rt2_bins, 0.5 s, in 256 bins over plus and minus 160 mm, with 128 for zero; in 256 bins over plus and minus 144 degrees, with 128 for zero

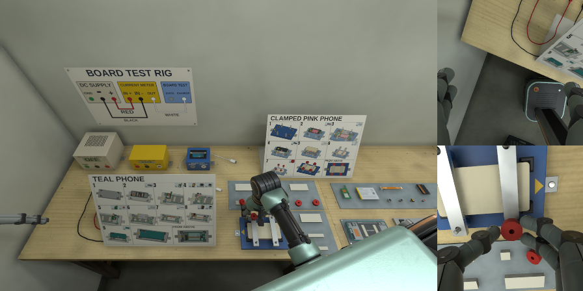R 372 -263 59, 0 0 -100, 36 93 0, 23, tips 0 -20 145, 12 20 146, -12 20 146. L 466 408 309, 17 0 -98, 0 -100 0, 126, tips 0 75 145, 12 -74 147, -12 -74 147. Base. Head -20 49. Camera 126 -25 833, 61 -22 -76, -34 -94 0

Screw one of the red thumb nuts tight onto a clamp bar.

0 129 129 128 128 128 182 205 128 128 128 128 129 128 128 129 128 128 128 128 128 128 128 0 128 128 128 128 128 128 128 128 128 128 128 128 128 128
